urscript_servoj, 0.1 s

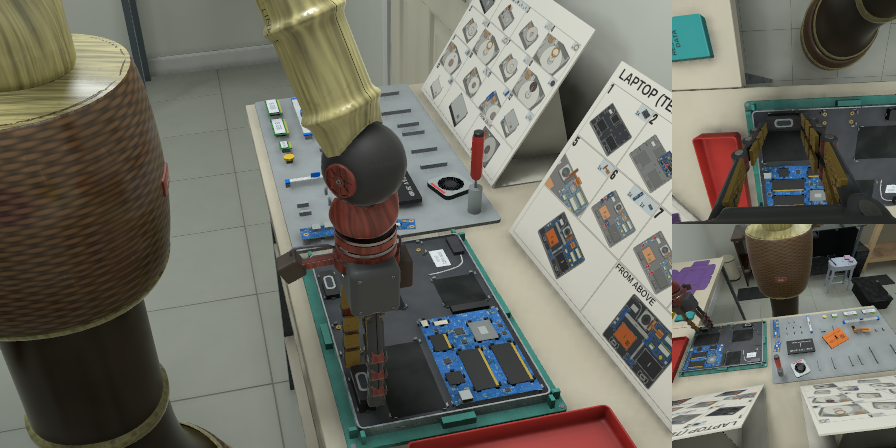R joints 42 35 40 79 0 25 -47, 458 -381 904, 0 0 -100, -9 100 0, 55. Torso joints 412. Camera 384 -1005 1539, 6 82 -56, 99 -10 -5
servoj([0.7291, 0.6150, 0.7034, 1.3854, 0.0008, 0.4355, -0.8218])
rq_move(149)
set_torso([0.412])

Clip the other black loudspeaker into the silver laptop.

servoj([0.7284, 0.6219, 0.7051, 1.3817, 0.0007, 0.4306, -0.8212])
rq_move(160)
